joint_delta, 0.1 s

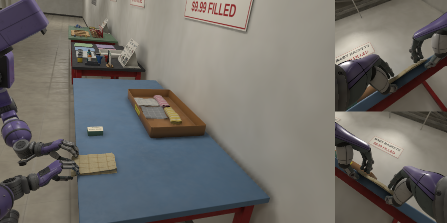R joints 24 40 -62 116 -95 -51 110, 385 -42 3, 81 26 -52, 49 16 85, 24, tips 15 27 124, 21 65 125, 4 67 125, -13 64 122. L joints 26 46 -65 118 -94 -55 114, 386 73 4, 82 -25 -52, -50 15 -85, 25, tips 15 -28 124, 21 -67 125, 4 -68 125, -13 -66 121. Torso joints 398. Base. Camera 384 -1011 694, 34 86 -37, 94 -32 12

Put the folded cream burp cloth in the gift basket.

R506498505502510507493499t500500500i500499500m500499500r500499499 L507495505499511508494495t500498500i500504500m500502500r500502500 B500500500
